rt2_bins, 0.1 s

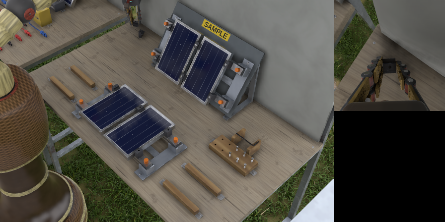R 893 159 62, 14 3 -99, 62 -79 6, 29. Base. Camera -306 -1465 1475, 45 52 -73, 75 -66 0

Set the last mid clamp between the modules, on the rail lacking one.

0 126 127 149 128 128 130 255 128 128 128
